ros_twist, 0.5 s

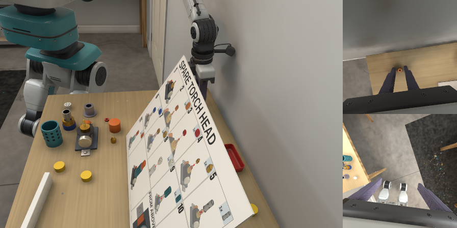R 439 -30 279, 0 0 -100, 0 -100 0, 128. L 150 724 17, -4 8 -100, 88 48 0, 30. Base. Camera 880 829 547, -75 -21 -63, -32 95 6

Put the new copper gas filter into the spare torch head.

right_twist: {linear: {x: 0.000, y: 0.000, z: 0.000}, angular: {x: 0.00, y: 0.00, z: 0.00}}
right_gripper: {position: 0.128}
left_twist: {linear: {x: -0.001, y: 0.001, z: -0.002}, angular: {x: 0.00, y: 0.00, z: 0.00}}
left_gripper: {position: 0.000}
cmd_vel: {linear: {x: 0.000, y: 0.000}, angular: {z: 0.000}}
